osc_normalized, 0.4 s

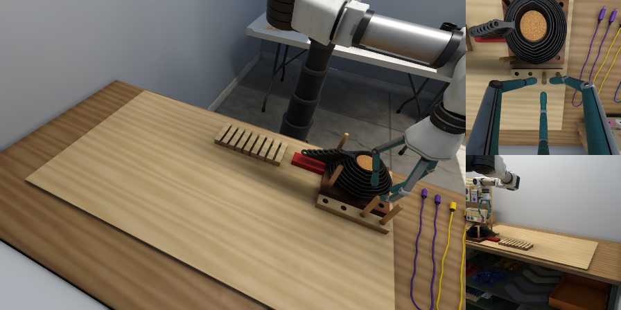R 680 -155 151, -1 0 -100, 91 41 -1, 32, tips 0 -23 199, 19 11 199, -19 11 199. Base. Camera 916 -596 596, -66 18 -73, 20 98 6

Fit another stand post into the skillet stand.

[0.003, 0.002, -0.003, 0.000, 0.000, 0.000, 0.63, 0.000, 0.000, 0.000, 0.000, 0.000, 0.000, 0.000, 0.000, 0.000, 0.000, 0.000, 0.000]
